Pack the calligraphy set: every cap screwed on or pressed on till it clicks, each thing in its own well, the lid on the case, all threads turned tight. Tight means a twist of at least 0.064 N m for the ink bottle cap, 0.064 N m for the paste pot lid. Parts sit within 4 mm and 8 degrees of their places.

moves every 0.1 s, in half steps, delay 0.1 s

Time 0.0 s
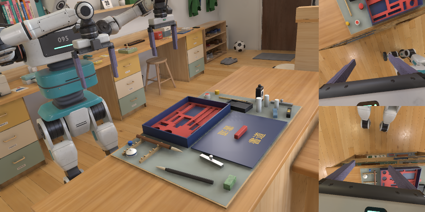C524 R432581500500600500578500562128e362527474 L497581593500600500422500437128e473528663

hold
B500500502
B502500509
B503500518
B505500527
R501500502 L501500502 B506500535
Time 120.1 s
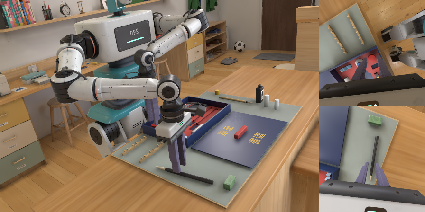C524 R499634422500600500447500415028e426561435 L478629494500600500440500580038e534541540

L500500500500400500500e496492498
L500500500500400500500
L500500500500400500500
L500500500500400500500
L500500500500398500500e496490498
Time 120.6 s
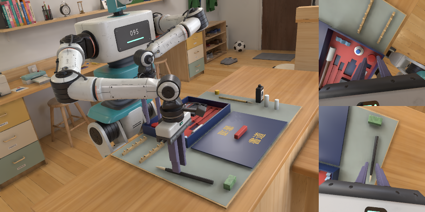C524 R499634422500600500447500415028e426561435 L478629494500600500400500498038e534540540

L500500500500398500500
L500500500500400500500
L500500500500400503500e501496502
L500500500498400501500
L500500500500410500500
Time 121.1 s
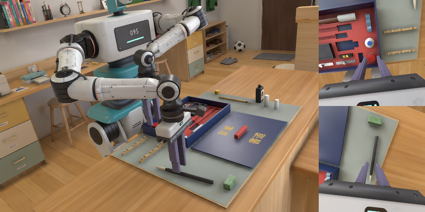C524 R499634422500600500447500415028e426561435 L478629494500600500444500417038e533538540

L500500500500426500500e497490500
L500504500500450500500
L500512500500478500500
L500520500
L500522500500500500500
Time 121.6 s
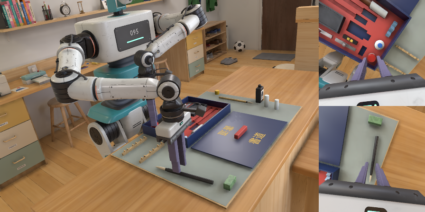C524 R499634422500600500447500415028e426561435 L478630494500600500499500400038e532537540

L500516500
hold
hold
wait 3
L500500500500500500462
hold
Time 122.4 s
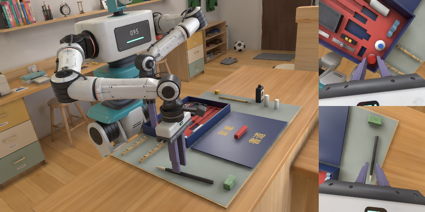C524 R499634422500600500447500415028e426561435 L478633494500600500499500400038e532539539

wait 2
L500504500
L500510500
L500514500500514500500
L500514500500540500500
L500514500500568500500
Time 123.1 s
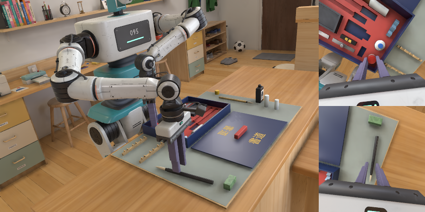C524 R499634422500600500447500415028e426561435 L478633494500600500495500400032e532539539

L500514500500590500500e499508498
L500514500500602500500e499508498
L500514500500608500500e499508498
L500514500500608500500
L500514500500608500500
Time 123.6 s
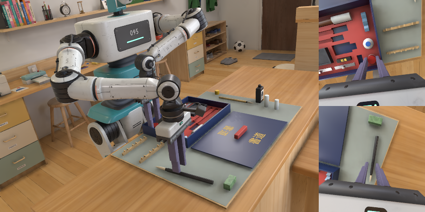C524 R499634422500600500447500415028e426561435 L478633494500600500423500436032e532540539

L500514500500608500500
L500514500500608500500e499508498
L499514498500608500500
L499514498500608500500
L497514500500608500500
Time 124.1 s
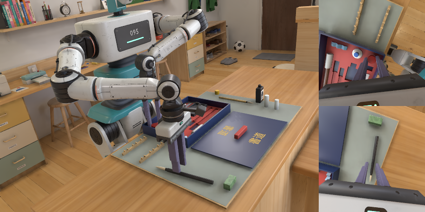C524 R499634422500600500447500415028e426561435 L478634494500600500405500531032e533542539

L497514500500608500500e499510498
L497514500500608500500e499506498
L497514500500608500500e500504500
L497514500500608500500e500506500
L498514501500606500500e499512498
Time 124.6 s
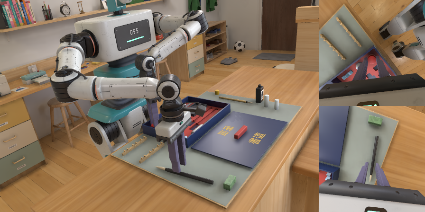C524 R499634422500600500447500415028e426560435 L479634494500600500475500597032e533543539

L498514501500608500500e499510498
L498514501501608502500e499512498
L498514501501608502500e499512498
L498514501500608500500e499512498
L498514501500608500500e499512498
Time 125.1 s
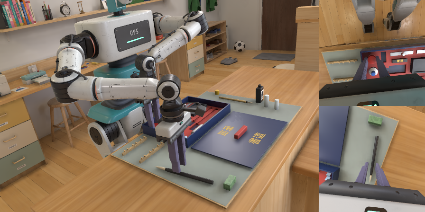C524 R499634422500600500447500415028e426561435 L478634494500600500568500573032e533544540

L500514503501608502500e500506500
L500512503501608502500
L498510504502608499500
L500510503502598499500
L500508503502582499500e500500500
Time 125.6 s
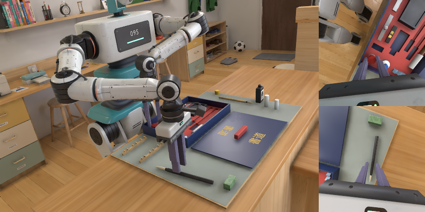C524 R499634422500600500447500415028e426561435 L478634494500600499598500482032e534545540

L500506503500556500500
L498504504502526499500
L500502503
hold
L500502503501500502500
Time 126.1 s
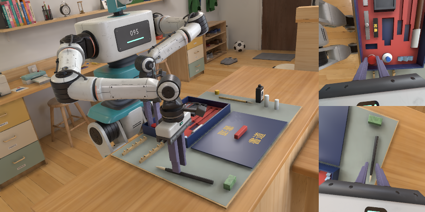C524 R499634422500600500447500415028e426561435 L478634494501600499582499443031e533545540

hold
hold
hold
L500502500502500499510
L500502500502500499506
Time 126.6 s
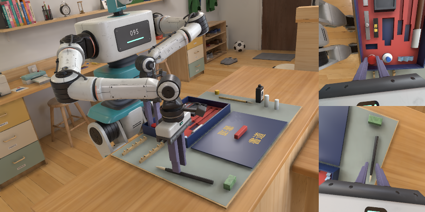C524 R499634422500600500447500415028e426561435 L478635494500600500582500443031e534545540

hold
hold
L500494500
R499504498 L500486500
R500508497 L511476502500496500500
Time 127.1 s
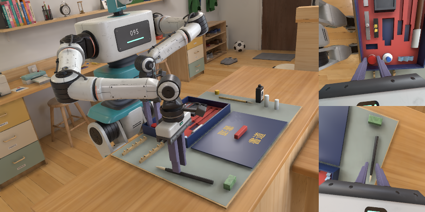C524 R499634422500600500447500415028e426561435 L478634494500600500582500443037e533545539

R500514497 L524468505500492500500
R499518498 L541468509498484501500
R499520498 L562472514500476500500
R499518498 L579478520500468500500
R499514498 L588486522500464500500e552484558
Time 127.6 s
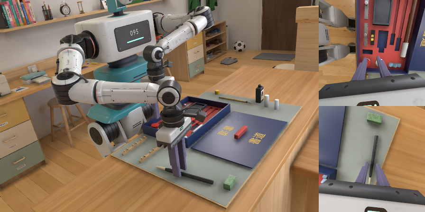C524 R499638421500600500447500415028e426562435 L489626497500600500590500456037e540540546

L592488522500464500500e549486561
R502502499 L592490522503464500500e542490558
L594490523503464500500e537492557
L595490522502464499500e534490560
L592490522499464498500e529488560
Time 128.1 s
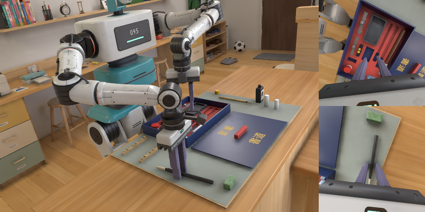C524 R499640421500600500447500415028e426563436 L515623503499600500599501489037e553537562

L592488522499462498500
L594490523502462499500
L594490521502464499500
L592492522500464500500
L592494522500464500500
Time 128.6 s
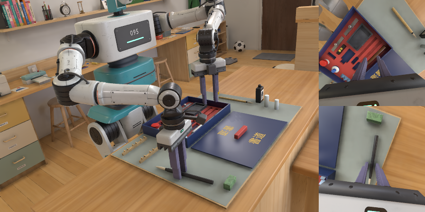C524 R499640421500600500447500415028e426563435 L541620509500600500597500524037e560536578

L594498523502464499500e509498536
L592498522500464497500e506494528
L594498521499464498500
L592500522500462500500
L592502522500462500500
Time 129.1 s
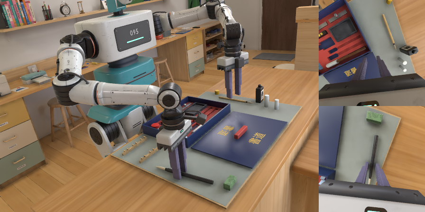C524 R499640421500600500447500415028e426563435 L567619515500600500583500556037e563536588

L592502522500464497500
L592504522500464497500
L592506522500464500500e500506493
L583510519500468500500
L568514515500474497500
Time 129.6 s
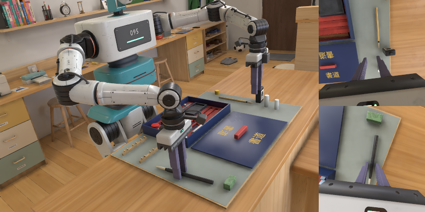C524 R499639421500600500447500415028e426563435 L592620521499600500558501581037e564539590

L548518512500482497500
L531516505499488498500
L514512502
hold
hold
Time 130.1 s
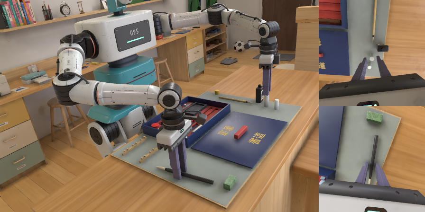C524 R499640421500600500447500415028e426563436 L602624523500600500547500588037e563543587

hold
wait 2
L502500499
L502502499
L500508497
L500512497
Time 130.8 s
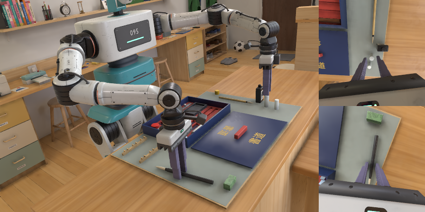C524 R499640421500600500447500415028e426563435 L602624523500600500547500588037e563543587

L502518499502500499500
L500522500
L500524500
L502520499
L500514500
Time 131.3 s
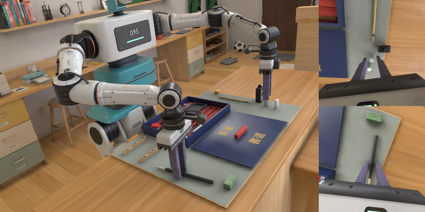C524 R499640421500600500447500415028e426563435 L602630523500600500547499588037e563546585

L500508500
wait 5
R500500500500500500472 L500500500500500500463
hold
hold
hold
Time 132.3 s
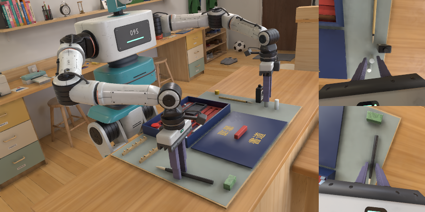C524 R499640421500600500447500415028e426563435 L602631523501600500547499588037e563547585

hold
hold
hold
hold
R501496502 L500494500
R504492505502502499500 L500486500
